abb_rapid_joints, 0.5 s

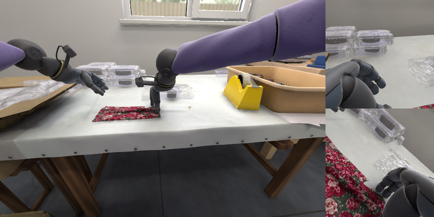R joints 89 8 -100 61 50 -51 67, 683 -22 776, 2 5 -100, 99 10 3, 58, tips 17 2 106, 26 75 107, 7 75 107. L joints 75 33 -66 65 74 -39 44, 723 181 837, 5 -62 -78, -99 -11 3, 30, tips 16 -18 105, 26 -63 106, 7 -63 106. Torso joints 246. Head -6 27. Camera 263 -8 988, 88 -9 -47, -10 -100 0
T_ROB_R: MoveAbsJ [89.4,7.8,-100.2,61.2,50.5,-50.8,67.0], vmax, fine, tool0;
T_ROB_R: g_MoveTo 57.8;
T_ROB_R: Set_thumb [17.0,2.0,105.6];
T_ROB_R: Set_index [26.3,75.4,106.6];
T_ROB_R: Set_middle [7.2,75.4,106.6];
T_ROB_L: MoveAbsJ [74.8,32.8,-65.7,64.7,74.5,-39.4,44.0], vmax, fine, tool0;
T_ROB_L: g_MoveTo 30.1;
T_ROB_L: Set_thumb [16.2,-17.6,105.5];
T_ROB_L: Set_index [26.3,-63.3,106.2];
T_ROB_L: Set_middle [7.2,-63.3,106.2];
Set_torso [245.6];
Set_head [-5.6,27.5];

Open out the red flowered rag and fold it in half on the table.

T_ROB_R: MoveAbsJ [89.3,8.9,-100.4,63.6,49.1,-51.4,68.8], vmax, fine, tool0;
T_ROB_R: g_MoveTo 35.5;
T_ROB_R: Set_thumb [17.5,20.4,104.1];
T_ROB_R: Set_index [26.3,62.5,105.0];
T_ROB_R: Set_middle [7.2,67.5,106.0];
T_ROB_L: MoveAbsJ [74.8,32.7,-65.7,64.5,74.6,-39.4,43.9], vmax, fine, tool0;
T_ROB_L: g_MoveTo 30.3;
T_ROB_L: Set_thumb [16.4,-18.1,105.5];
T_ROB_L: Set_index [26.3,-62.9,106.2];
